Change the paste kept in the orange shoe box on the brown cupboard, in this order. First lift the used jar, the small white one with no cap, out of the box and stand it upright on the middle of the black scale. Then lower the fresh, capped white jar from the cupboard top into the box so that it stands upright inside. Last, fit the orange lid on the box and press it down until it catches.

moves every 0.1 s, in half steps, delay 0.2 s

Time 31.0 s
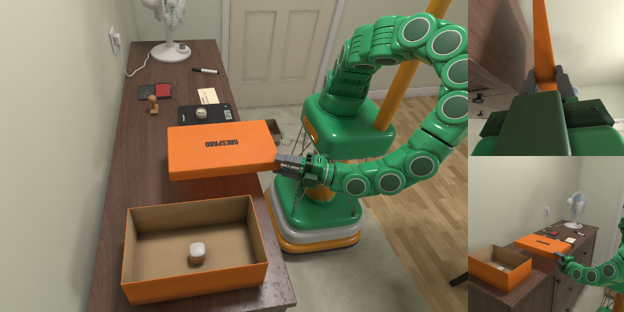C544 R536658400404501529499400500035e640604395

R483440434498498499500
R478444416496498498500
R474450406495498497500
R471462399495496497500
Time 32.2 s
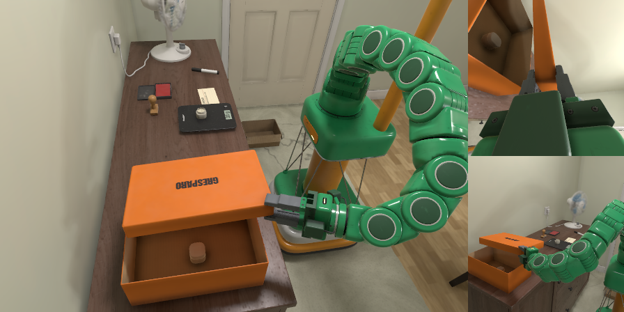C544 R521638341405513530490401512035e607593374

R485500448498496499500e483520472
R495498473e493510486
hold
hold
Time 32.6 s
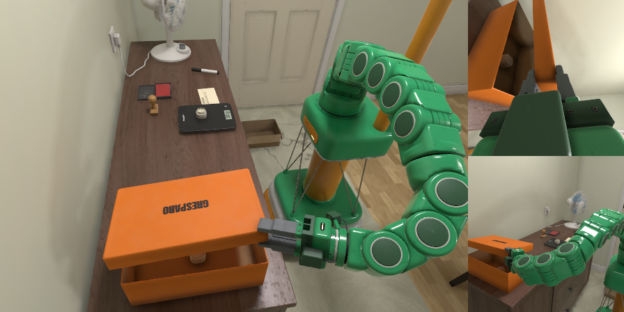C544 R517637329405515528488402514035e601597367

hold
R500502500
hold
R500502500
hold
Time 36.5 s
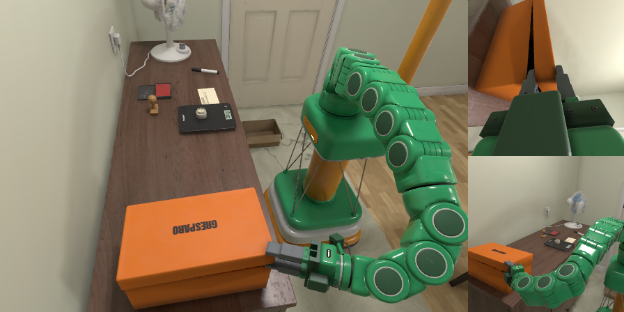C544 R523651325405511529492401511035e603613363

hold
R500500500498500499510
R500500500498500499506
hold
hold
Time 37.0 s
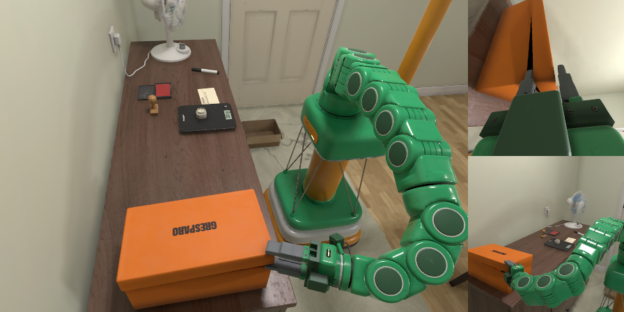C544 R523651325405511528492401512043e603612364

R523498493
R564498482
R577494477e557510487
R554488484e546496487
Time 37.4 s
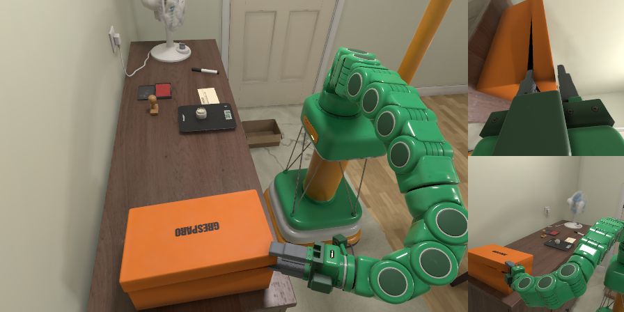C544 R529651323405511528492401511041e607614363

R526480492501500498494e528478493
R505472498499498493500
R496462500497494483483
R490448502497492474500
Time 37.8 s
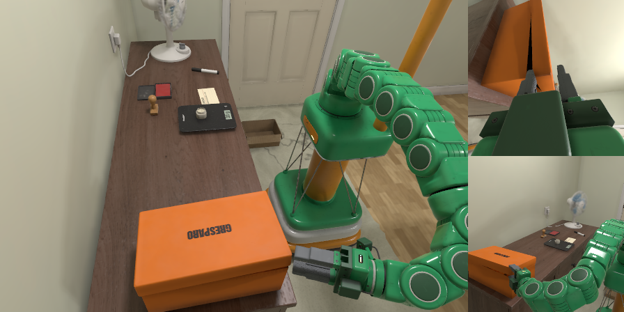C544 R536646321405515527488401512028e614609362

R481452507499490471493
R466464515498490468500
R453484520497490465495
R447492523497488465500
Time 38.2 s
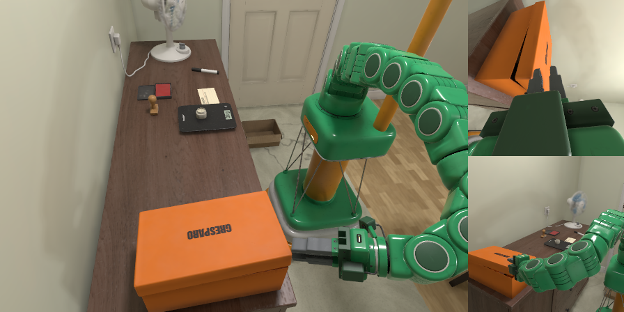C544 R531638322408533521468406511016e610588368

R443500526497488465497
R441498525494490466500
R443504526496490467494
R443502526496488467500
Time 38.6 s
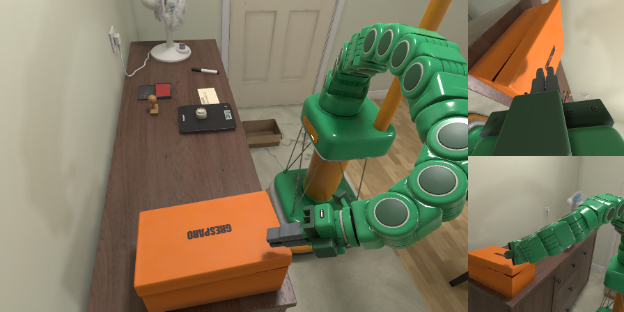C544 R519637328418556513445417510006e596572377

R445512522497490470500
R448532521498492477500
R456540514497494483500
R469534509497496488500
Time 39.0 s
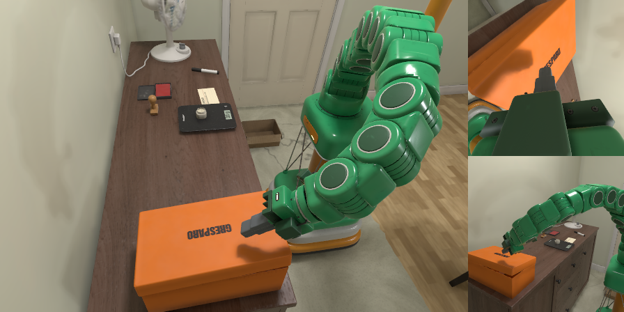C544 R506642333433574506427432507000e580565385

R481520507
R492508503
hold
R500500500
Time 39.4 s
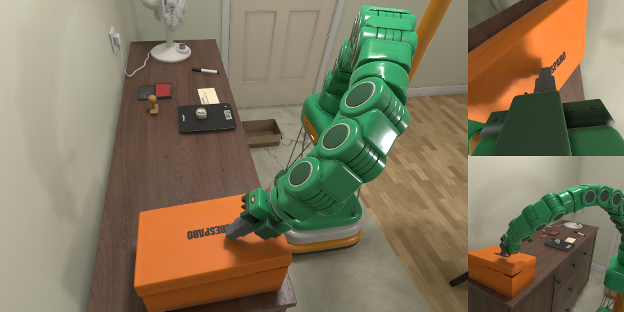C544 R503646334436576505424435507000e574566386

hold
R504500500
R512500497
R522500495
R534502494
R537502493501500498500
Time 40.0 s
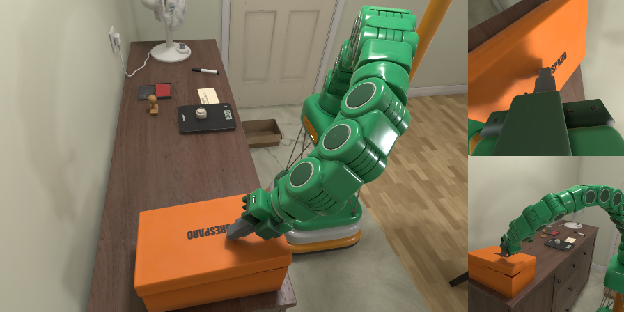C544 R505646334435576505424435507000e576566386

R528500493
R515500496
R506500501
hold
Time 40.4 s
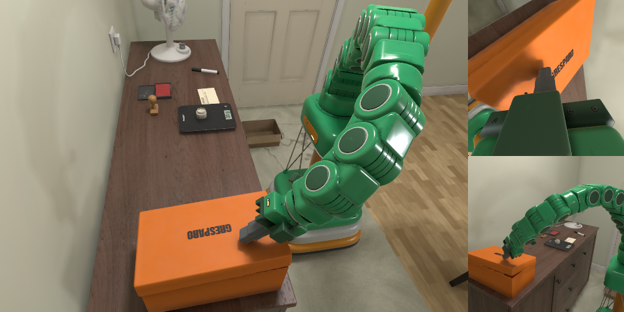C544 R511646332436577505424436507000e580566385

hold
R500500500
R500502500
R500506500
R500510500
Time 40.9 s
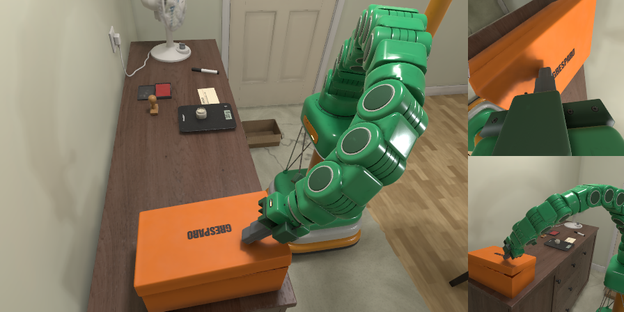C544 R511647332436577505424436507000e580566385

R500512500
R500512500
R500512500
R500512500
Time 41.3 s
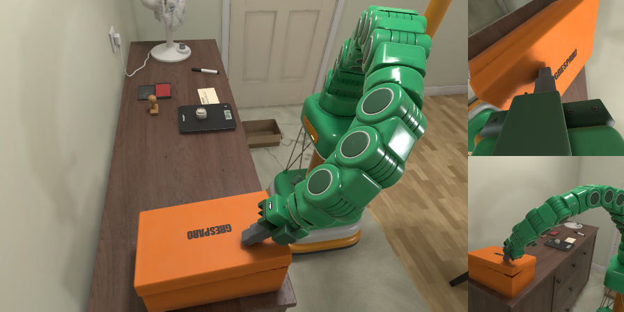C544 R511649332436577505424436507000e579567384

R500510500
R500510500
R500512500
R500512500
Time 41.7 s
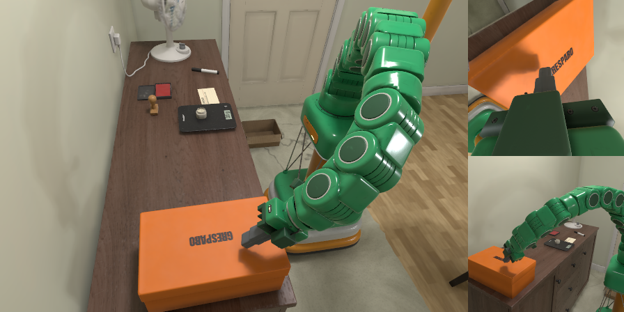C544 R511651332436577505424436507000e579568384

R500510500
R500510500
R500510500
R500510500
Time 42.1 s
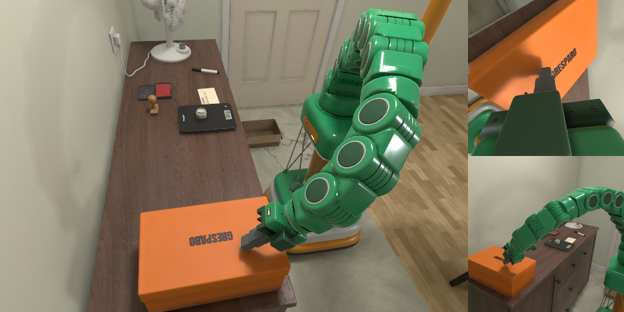C544 R511654332436577505424436507000e579570383

R500510500
R501512503
R501510503
R500510500
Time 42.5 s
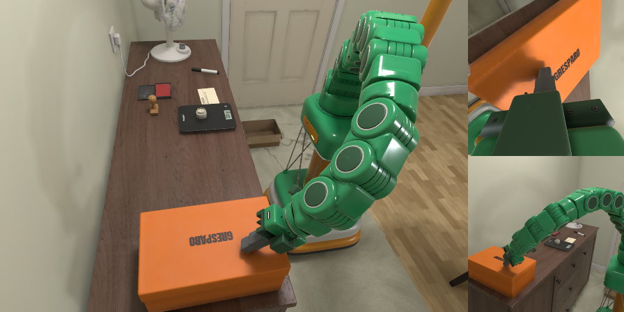C544 R511657332436577505424436507000e579571383

R498512499
R500514500
R500516500
R500518500
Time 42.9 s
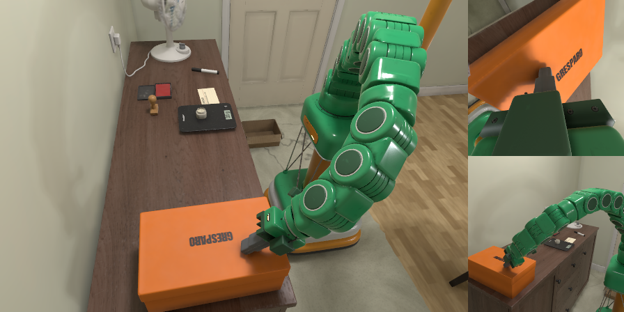C544 R511658332436576505424436507000e579572382

hold
R500500500
hold
hold
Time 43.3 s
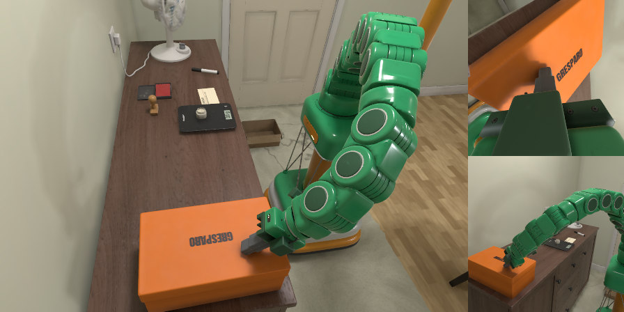C544 R512658332435576505424435507000e579572382

R500504500500500500500
hold
hold
R504494500
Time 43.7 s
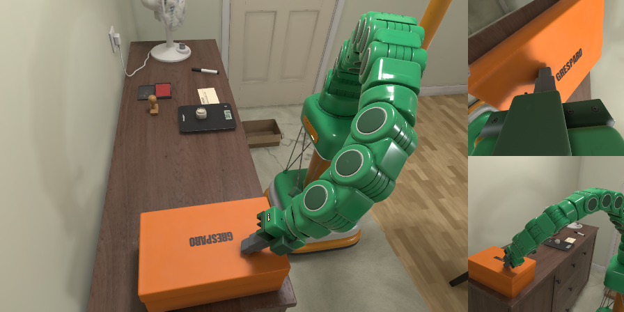C544 R512658332435576505424435507000e579572382

R512486499
R532476498
R555474500
R580482499
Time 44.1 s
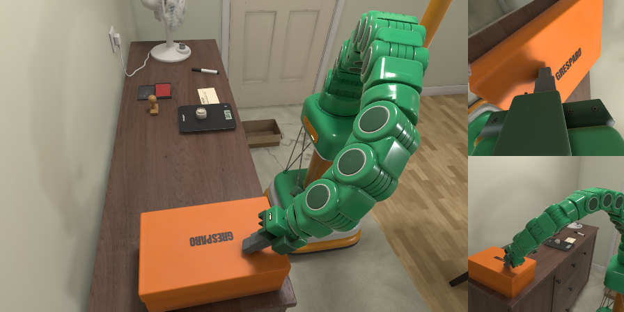C544 R513656332435576505424435507000e582570383

R595492497
R594502498
R582514499501500498500
R558532499
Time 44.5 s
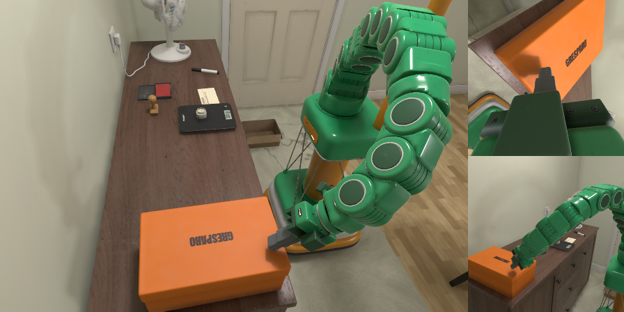C544 R531653332435576505424435507000e596566384

R531546499
R508548502
R492538503
R480522504
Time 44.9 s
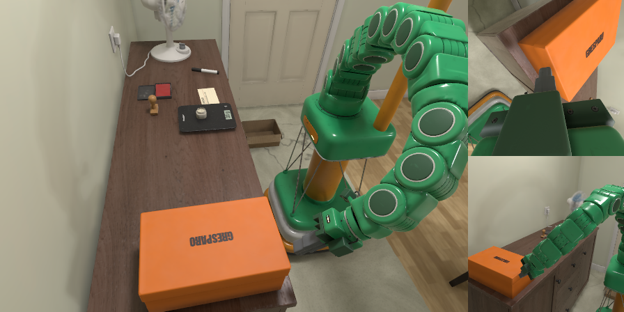C544 R541662332435576505424435506000e601571381

R475508506
R474502508
R475500506
R473500505
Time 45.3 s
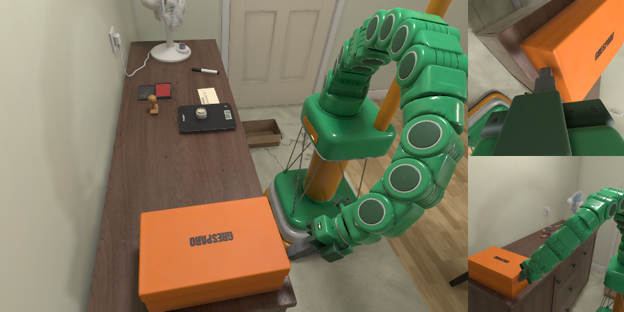C544 R536665333436576505424436506000e597572381

R472500507
R475500506
R478498505
R485498504
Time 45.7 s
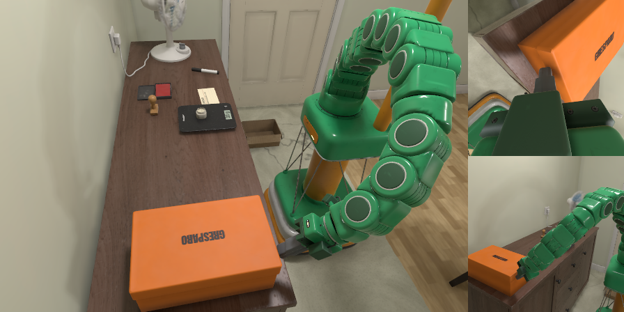C544 R531665335436577505424436506000e593572382

R490500502
hold
R497500501
hold
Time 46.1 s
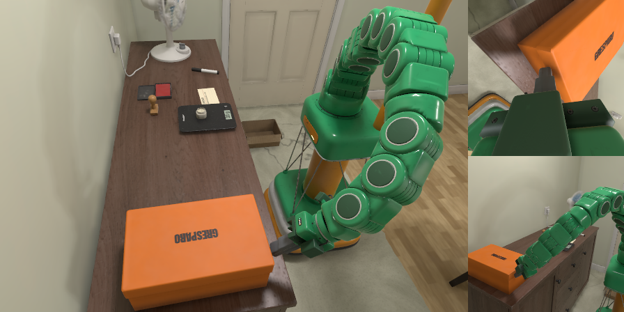C544 R528665335436577505424436506000e592572382

hold
R510496498
R521490499500500500514
R535472497
R544452497500500500540
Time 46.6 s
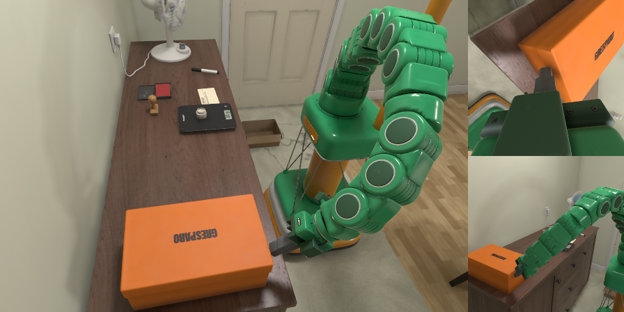C544 R530664335436577505424436506000e593572382

R541428497500500500534
R536410499500500500540
R529404499500500500539
R526410497500500500537
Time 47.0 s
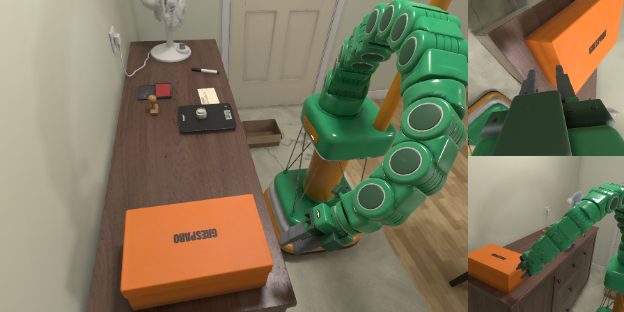C544 R539649335436577504424436506057e600562387

R518432500
R511456501
R506480501
hold
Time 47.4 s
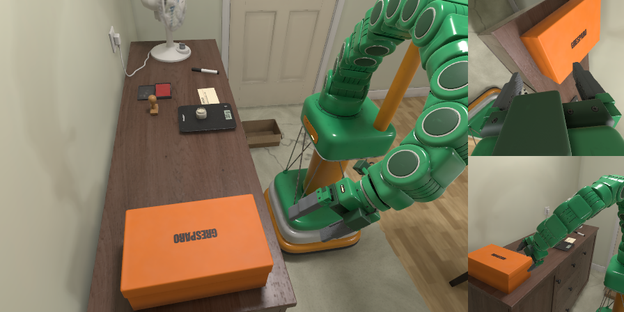C544 R543634334436577504424436506094e604554390

hold
hold
hold
R500498500
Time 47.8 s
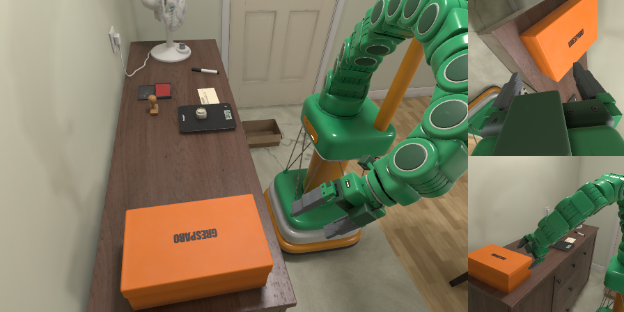C544 R544634334436577504424436506094e604554390

hold
hold
hold
hold
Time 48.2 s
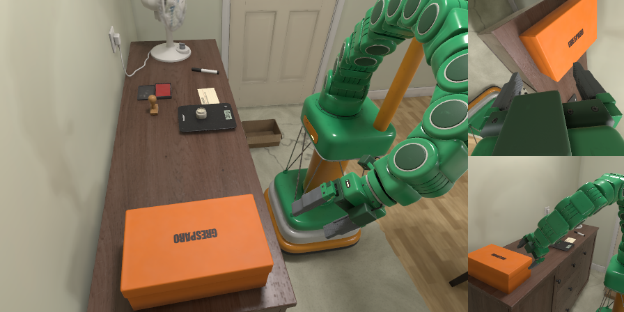C544 R544634334436577504424436506094e604554390

hold
hold
hold
hold
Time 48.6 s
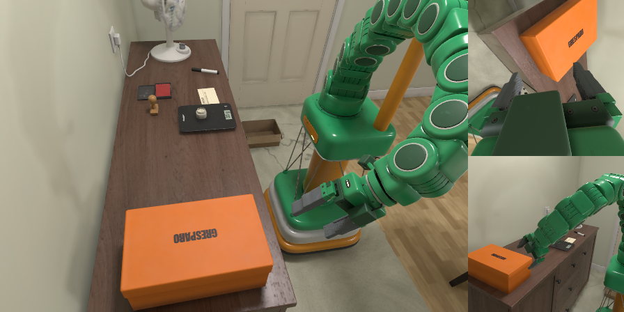C544 R544634334436577504424436506094e604554390

done
